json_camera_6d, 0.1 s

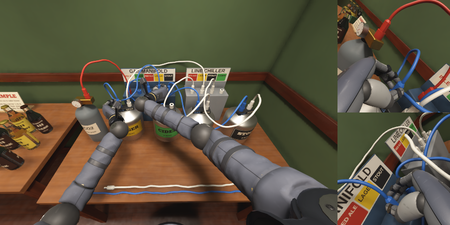R -57 -157 767, -18 -47 86, 98 -13 14, 11, tips 15 34 124, 23 60 126, 6 60 125, -10 41 57, -22 41 52. L -276 -53 685, 13 -47 87, 98 19 -5, 9, tips 22 -37 123, 24 -63 126, 5 -59 125, -10 -43 56, -22 -42 51. Base. Camera 683, 0 -74 -68
{"right": {"position": [-0.057, -0.157, 0.767], "rotation": [-0.047, -0.874, -0.484, 0.982, -0.130, 0.139], "gripper": 0.011, "thumb": [0.015, 0.034, 0.124], "index": [0.023, 0.060, 0.126], "middle": [0.006, 0.060, 0.125], "ring": [-0.010, 0.041, 0.057], "little": [-0.022, 0.041, 0.052]}, "left": {"position": [-0.276, -0.053, 0.685], "rotation": [0.140, -0.861, -0.489, 0.981, 0.187, -0.048], "gripper": 0.009, "thumb": [0.022, -0.037, 0.123], "index": [0.024, -0.063, 0.126], "middle": [0.005, -0.059, 0.125], "ring": [-0.010, -0.043, 0.056], "little": [-0.022, -0.042, 0.051]}, "base": [0.000, 0.000, 0.000]}

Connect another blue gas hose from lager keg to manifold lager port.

{"right": {"position": [-0.058, -0.155, 0.769], "rotation": [-0.059, -0.872, -0.486, 0.982, -0.139, 0.130], "gripper": 0.000, "thumb": [0.021, 0.075, 0.101], "index": [0.020, 0.037, 0.115], "middle": [0.005, 0.040, 0.114], "ring": [-0.010, 0.042, 0.056], "little": [-0.021, 0.041, 0.051]}, "left": {"position": [-0.276, -0.053, 0.685], "rotation": [0.135, -0.861, -0.490, 0.982, 0.183, -0.051], "gripper": 0.000, "thumb": [0.027, -0.082, 0.093], "index": [0.019, -0.034, 0.113], "middle": [0.005, -0.035, 0.111], "ring": [-0.010, -0.044, 0.056], "little": [-0.021, -0.042, 0.050]}, "base": [0.000, 0.000, 0.000]}
